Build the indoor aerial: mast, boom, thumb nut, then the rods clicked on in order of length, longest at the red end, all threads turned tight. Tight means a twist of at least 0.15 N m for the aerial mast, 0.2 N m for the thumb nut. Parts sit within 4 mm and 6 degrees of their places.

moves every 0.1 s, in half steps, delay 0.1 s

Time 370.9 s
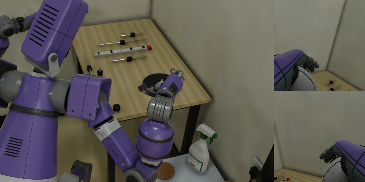C541 R531689482475555580576460551096t515488623i521606624m504606625r487607622e515746419 L416694579583553515495534406096t515512623i521394624m504394625r487393622e330737540

hold
R500496500e495494495 L500494500
R499482498e490480483 L499480498e497480495
R499468496e483464475 L499464496e494462490
R499456498e484452473 L499454498502500500500e497452489
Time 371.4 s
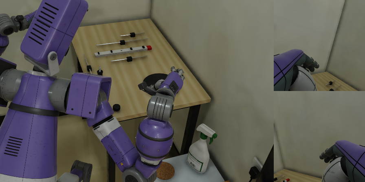C541 R531686481475555580576460551096t515488623i521606624m504606625r487607622e514744417 L416690579583553515495534406096t515512623i521394624m504394625r487393622e330735539

R500446500502500500500e490442473 L500446500e498446491
R500446500e496442476 L502448500e499446494
R500450500e497446481 L500450500e499450494
R500460500e496454484 L500458500e500458490
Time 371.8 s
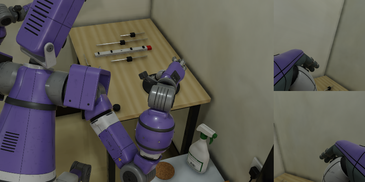C541 R531674481475554580576460551096t515488623i521606624m504606625r487607622e512729410 L416677579583553515495535406096t515512623i521394624m504394625r487393622e329721537

R500462500e495456486 L500464500e500462490
R501462502e495456486 L500464502e500462490
R501462502e495456486 L501464502e502462492
R500466502498500500500e493458486 L501466502e502462492
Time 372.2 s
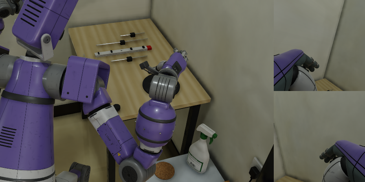C541 R531666481475554580576460551096t515488623i521606624m504606625r487607622e511722408 L416670579583553515494535406096t515512623i521394624m504394625r487393622e329714536

R500474502e489464487 L500476502498500500500e499470487
R501488502e488480489 L500490502e498486489
hold
R500500500
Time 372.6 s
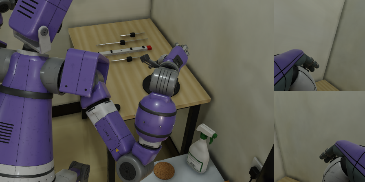C541 R531662482475555579576461551096t515488623i521606624m504606625r487607622e509715405 L416667579583553514494534406096t515512623i521394624m504394625r487393622e329708533

L500498500
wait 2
B499501495
B496503485
B493506472
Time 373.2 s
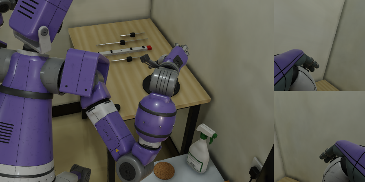C541 R532662481476555580577461551096t515488623i521606624m504606625r487607622e508715403 L418666579583553514493534406096t515512623i521394624m504394625r487393622e330708535

B491508461
B489510450
B487512442
B484514434
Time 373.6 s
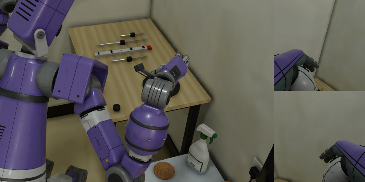C541 R531662465484555582581460542096t515488623i521606624m504606625r487607622e500715392 L428666576584553505484534407096t515512623i521394624m504394625r487393622e336708540

B483515429
B482517424
B482517421
B483517422
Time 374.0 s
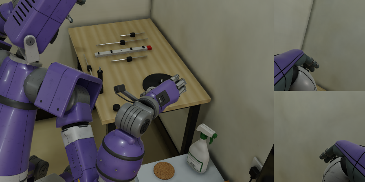C541 R523662431504555583589460522096t515488623i521606624m504606625r487607622e472715365 L449666563583554484462534414096t515512623i521394624m504394625r487393622e354708552

B483516424
B484515428
B485514433
B486513440
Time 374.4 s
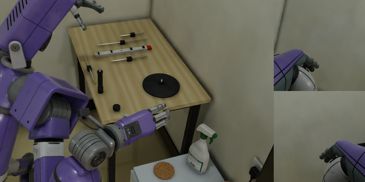C541 R508662402523555580592460501096t515488623i521606624m504606625r487607622e444715349 L466666547577554466444534425096t515512623i521394624m504394625r487393622e370708558

B488511450
B490509458
B493506469
B496503481
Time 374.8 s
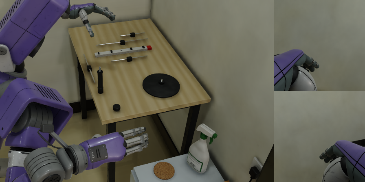C541 R496662387533555577591460489096t515488623i521606624m504606625r487607622e430715344 L474666536572553456434534433096t515512623i521394624m504394625r487393622e378708559

hold
hold
hold
hold
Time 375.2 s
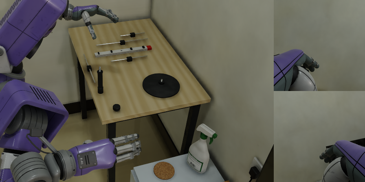C541 R494662384536555575591460486096t515488623i521606624m504606625r487607622e425715343 L476666534571553454432534435096t515512623i521394624m504394625r487393622e381708559

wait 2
Lr500503501
Li501500500m501500500r500525500
Li502500500m502500500r501555484
Lr502559458
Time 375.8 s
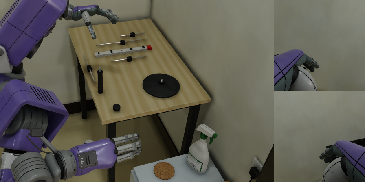C541 R494662384536555575591460486096t515488623i521606624m504606625r487607622e425715343 L476666534571553454432534435096t515512623i522395624m505394625r488421621e381708559

Li502500500r503538446
Lr502512464
Lr501502484
Lr500500495
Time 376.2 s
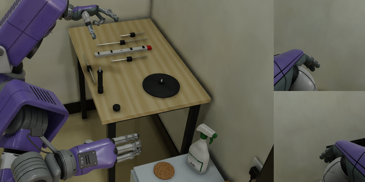C541 R494662384536555575591460486096t515488623i521606624m504606625r487607622e425715343 L476666534571553454432534435096t515512623i524395624m506394625r490459569e381708559

L498504501501500502500t500497501i500506501m500503500
L491518504507500514500t500491501i500512501m500509500
L484532506513498524500t500488501i500514501m500512500
L486542507514498528500t500488500i500512500m500512500
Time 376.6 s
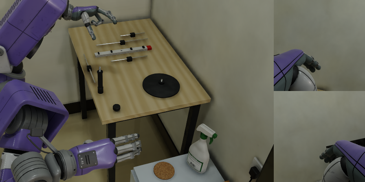C541 R494662384536555575591460486096t515488623i521606624m504606625r487607622e425715343 L475669534567560456430532436090t515506624i524404626m506400625r490459566e380707560

L490546506515498530500t500489500i500511500m500512500
L493548504517500531500t500487500i500511500m500512500
L495548503517502531500t500486500i500511500m501512500
L498548501518502529500t500488500i500510500m501512500
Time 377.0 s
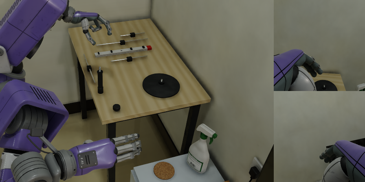C541 R494662384536555575591460486096t515488623i521606624m504606625r487607622e425715343 L472681536550580466424522439055t515489624i524420626m506417625r490459566e380701562

L500548500518502529500t500491500i500505500m500506500
L500548498520502529500t500498500i500503500m500505500
L500548498520502528500t500498500m500503500
L500548500520504528500t500496499i500505499m500504499
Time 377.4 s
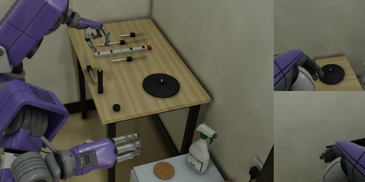C541 R494662384536555575591460486096t515488623i521606624m504606625r487607622e425715343 L471692536531592478419514443041t515482624i524426626m506425625r490459566e384698563

L502550499520506528500t501480496i499511498m499510497r500500497
L502550499520506528500t500495499i500502499m500503499r500501500
L503550497520506528500t500504501i500496501m500498501
L503548497520506526500
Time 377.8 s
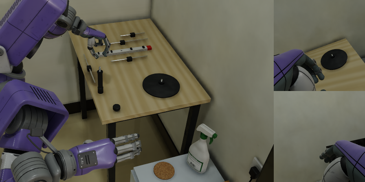C541 R494662384536555575591460486096t515488623i521606624m504606625r487607622e425715343 L470702536513599490415506447024t515471623i523432624m506431624r490460565e389698562

L503542497520506521500
L502524499511504513500i500499500
hold
hold
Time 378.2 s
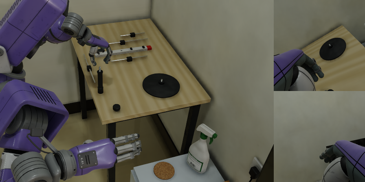C541 R494662384536555575591460486096t515488623i521606624m504606625r487607622e425715343 L471710536500600500413500451038t515479624i524427626m506427625r490460566e395698561

L500502500
L498522501
L495544503499498498500
L495556503
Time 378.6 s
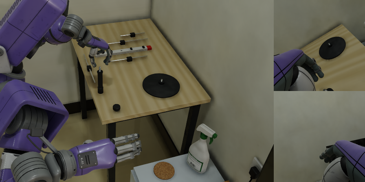C541 R494662384536555575591460486096t515488623i521606624m504606625r487607622e425715343 L470714537500600500413500450038t515479624i524427626m506427625r490460566e392700561

L498558501
L500554500
L500542500
L500522500
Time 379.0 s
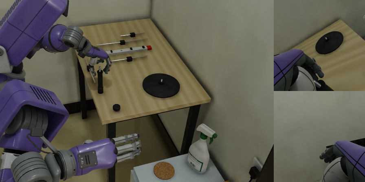C541 R494662384536555575591460486096t515488623i521606624m504606625r487607622e425715343 L470725537501600500413500450038t515479624i524427626m506427625r490460566e387706560

hold
L500500500
hold
Lt500497500i500503500m500503500
Lt500495500i500505500m500505500
Lt500495500i500505500
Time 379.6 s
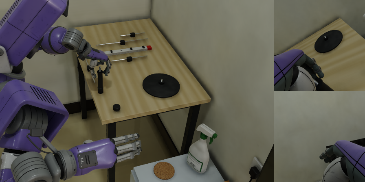C541 R494662384536555575591460486096t515488623i521606624m504606625r487607622e425715343 L470726537501600500413500450035t515478624i524428626m506428625r490460566e387706560

Lt500495500i500506500m500505500
Lt500496500i500506500m500505500
Lt500496500i500506500m500505500
Lt500496500i500506500m500505500
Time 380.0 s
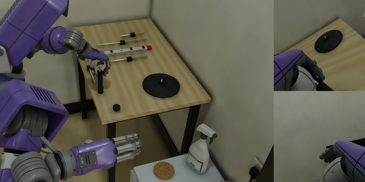C541 R494662384536555575591460486096t515488623i521606624m504606625r487607622e425715343 L470726537501600500413500450021t515472624i524436626m506436625r490460566e387706560

Lt500496500i500506500m500505500
Lt500498500i500506500m500505500
Lt500495499i499503499m500502499
Lt501484495i499507497m500506497r500499498
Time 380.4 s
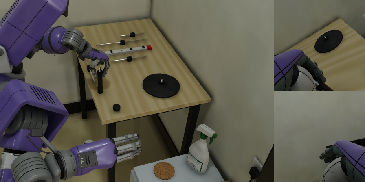C541 R494662384536555575591460486096t515488623i521606624m504606625r487607622e425715343 L470726537501600500413501450016t515471625i524441626m506439626r490460566e387706560

L500502500t503473490i498511495m499510495r500500497
L500498500t503471488i498513494m499512494r500500497
L500480500i497514495m499513494r500500497
L500460500r500500497e513476507
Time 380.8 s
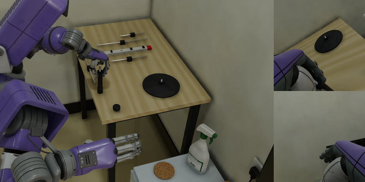C541 R494662384536555575591460486096t515488623i521606624m504606625r487607622e425715343 L470726537501600500413500450013t515468624i524441625m506439625r490460563e387706560

L500448500t503473490r500500497
L500448500i497515494m500514494r500500497
L500468500
L500488500r500499497
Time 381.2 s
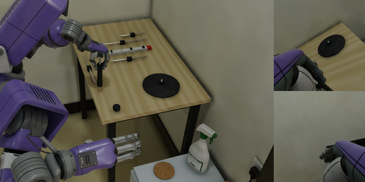C541 R494662384536555575591460486096t515488623i521606624m504606625r487607622e425715343 L470716537501600500413501450013t515468624i524441626m506439625r490460559e390701561

hold
hold
L485490511r500499499
L470482523
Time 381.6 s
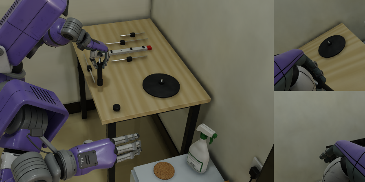C541 R494662384536555575591460486096t515488623i521606624m504606625r487607622e425715343 L469714538501600500413500450013t515468624i524441625m506439625r490459557e390700561

L464484530502500499500
L466494529r500498499
L479498518
L493500504
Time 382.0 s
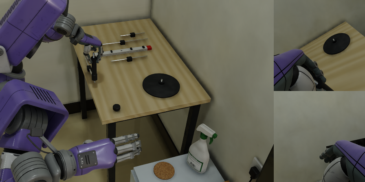C541 R494662384536555575591460486096t515488623i521606624m504606625r487607622e425715343 L462712543502600501413502450013t515468624i524441625m506439625r490457556e381698563

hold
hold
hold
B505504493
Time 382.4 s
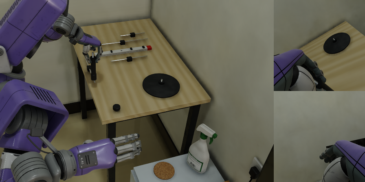C541 R494662384536555575591460486096t515488623i521606624m504606625r487607622e425715343 L462712543501600501413501450013t515468624i524441625m506439625r490456556e380698563

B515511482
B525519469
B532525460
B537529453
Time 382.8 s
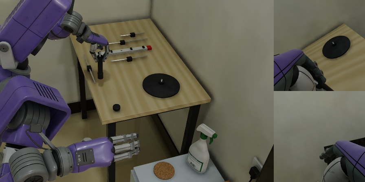C541 R493662385541555573590460480096t515488623i521606624m504606625r487607622e423715347 L472712547501600501410502456013t515468624i524441625m506439625r490456556e389698570

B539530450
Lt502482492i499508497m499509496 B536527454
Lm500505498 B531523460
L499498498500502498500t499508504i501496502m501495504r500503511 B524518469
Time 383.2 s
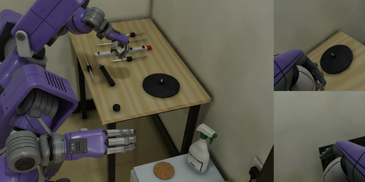C541 R492662390552555566585460466096t515488623i521606624m504606625r487607622e416715365 L496712553501600500405501470000t516455621i524448623m505449621r490456556e421698590

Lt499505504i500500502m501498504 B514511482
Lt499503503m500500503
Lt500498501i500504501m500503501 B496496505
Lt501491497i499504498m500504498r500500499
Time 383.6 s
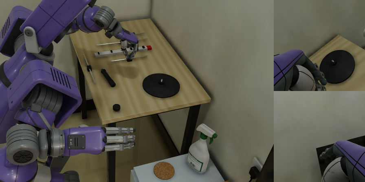C541 R492662391553555564584460464096t515488623i521606624m504606625r487607622e415715368 L500712553502600500404502474000t515459625i524447626m506448626r490459566e425698593

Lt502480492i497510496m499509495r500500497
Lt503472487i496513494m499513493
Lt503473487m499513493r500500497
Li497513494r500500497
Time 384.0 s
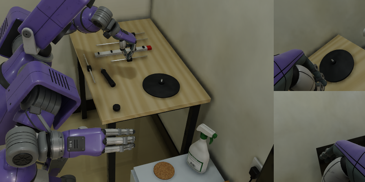C541 R492662391553555564585460464096t515488623i521606624m504606625r487607622e415715367 L499712553502600500404502473000t514453623i523448626m503452624r490459564e424698592

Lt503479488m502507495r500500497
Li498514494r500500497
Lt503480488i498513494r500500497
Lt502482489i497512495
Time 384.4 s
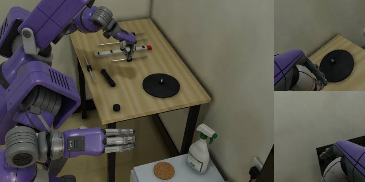C541 R491662390553555564585460464096t515488623i521606624m504606625r487607622e415715367 L499712553502600500404502473000t515448621i526451625m504454622r490459560e424698592

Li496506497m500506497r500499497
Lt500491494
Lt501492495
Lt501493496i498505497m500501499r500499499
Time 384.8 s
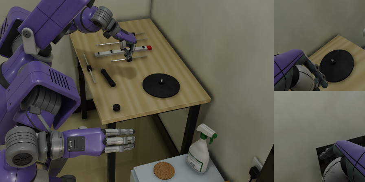C541 R491662390553555564585460464096t515488623i521606624m504606625r487607622e415715367 L499712553502600500404502473000t514441616i524454623m504459620r490458556e425698592

Lr500498499
L496500501502508500500t501497498i499502498m500499500r500499500
L491500504504522501500t499514505i501490502m501489504r500501504
L486502507506534501500t498533509i502477504m501476506r500502508
L484502506508536502500t497539508i503476503m501473505r500501507
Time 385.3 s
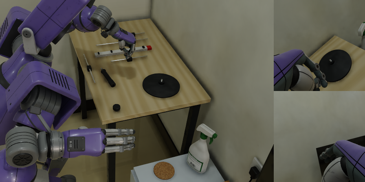C541 R491662390553555564585460464096t515488623i521606624m504606625r487607622e415715367 L498712554502600503401502488000t516443616i525449623m505453621r490458560e420697594

L484502506508536500500t496538508i503478503m501476505r500501506
L484502504508536500500t498520502i500489500m501488501
L484504504508536500500t501506500i498496500r500501502
L484504506506536499500
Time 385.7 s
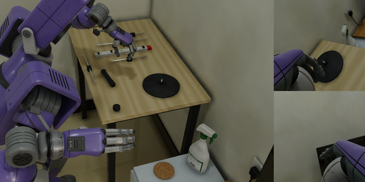C541 R491662390553555564585460464096t515488623i521606624m504606625r487607622e415715367 L495713555503600508401502512036t512479624i527427625m506429625r490459565e415695595

L484504506506538499500t501500500
L482506506507538498500t501499500i499501500
L484506506507536498500
L484506506507536498500
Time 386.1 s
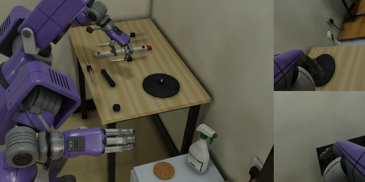C541 R491662390553555564585460464096t515488623i521606624m504606625r487607622e415715367 L491714557508599513409502542036t514479624i525428625m506428625r490460566e406692597

L484506506507536498500t501499500i499501500m501500500
L484506506507536496500
L484506506505536495500
L484508506505536495500
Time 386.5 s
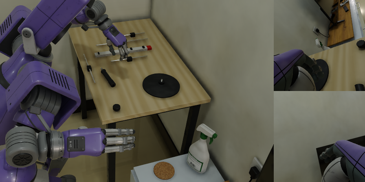C541 R491662390553555564585460464096t515488623i521606624m504606625r487607622e415715367 L488715558514598514424502565035t514478624i524428625m507428625r490460566e400690598

L484508506505536495500
L486508507505536495500
L486510507505536495500
L484510508506538493500
